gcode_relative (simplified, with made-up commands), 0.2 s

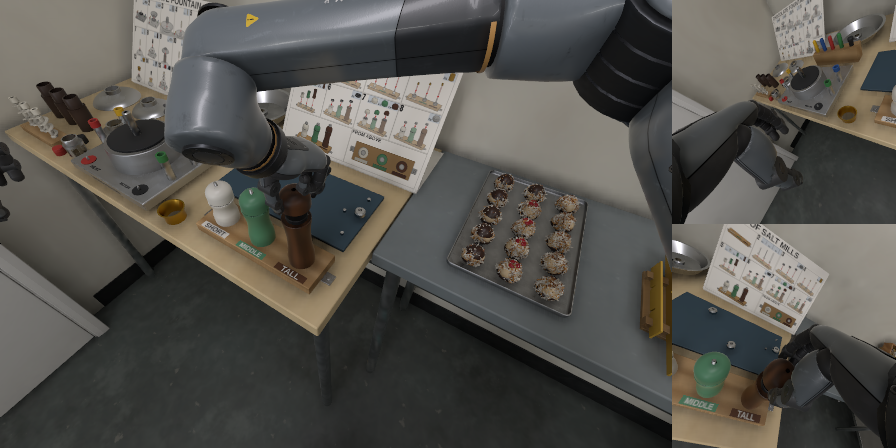R 487 65 1052, 7 8 -99, 73 -68 0, 44, tips 17 16 123, 26 77 125, 6 77 125, -14 42 56. L 439 444 1106, 0 1 -100, -88 -47 -1, 60, tips 16 -8 124, 27 -85 125, 6 -85 125, -13 -40 66. Base. Head 0 49. Camera 129 0 1393, 66 0 -75, 0 -100 0

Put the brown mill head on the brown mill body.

T1 G91 G1 X0.1 Y0.0 Z-9.6 A0.0 B0.0 C0.0 S29.2
